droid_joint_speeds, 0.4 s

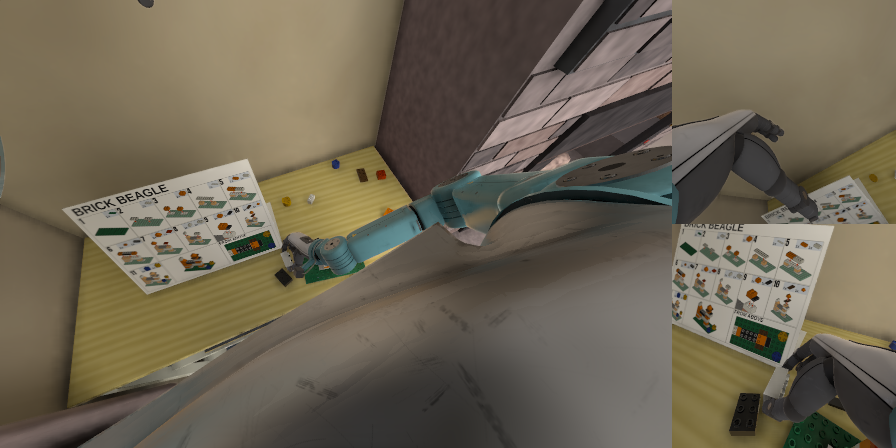R joints 34 32 -90 100 -19 -47 125, 364 -28 773, 7 54 -84, 99 -12 0, 27, tips 15 16 124, 17 72 125, 6 44 63. L joints 98 -13 -37 63 26 -115 43, 542 -31 1323, 0 0 -100, -100 0 0, 96, tips 15 12 123, 21 -106 124, 4 -106 125. Torso joints 380. Base. Camera 99 -34 1417, 40 -25 -88, -53 -85 0

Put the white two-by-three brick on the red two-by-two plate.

[0.04, 0.01, -0.03, 0.03, 0.05, -0.06, -0.04, 0.87, 0.000, 0.000, 0.000, 0.000, 0.000, 0.000, 0.000, 0.000, 0.000, 0.00, 0.00, 0.00, 0.00, 0.00, 0.00, 0.00, 0.00, 0.000, 0.000, 0.000, 0.000, 0.000, 0.000, 0.000, 0.000, 0.000, 0.001, 0.000, 0.000, 0.000]
